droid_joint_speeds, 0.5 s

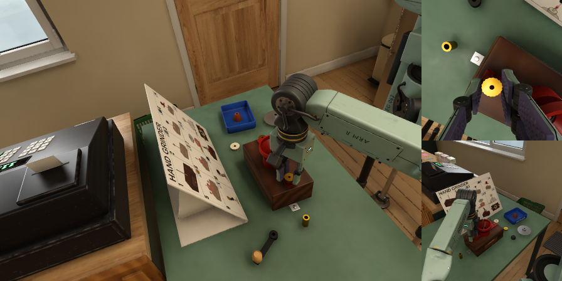R joints -54 106 69 115 66 102 -86, 624 -52 108, 0 0 -100, 33 -94 0, 25. Torso joints 556. Base. Camera 915 273 672, -23 -69 -69, -87 46 -17

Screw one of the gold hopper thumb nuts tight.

[0.00, 0.00, 0.01, 0.00, -0.01, 0.00, 2.24, 1.00, 0.001, 0.000, 0.000, 0.000]
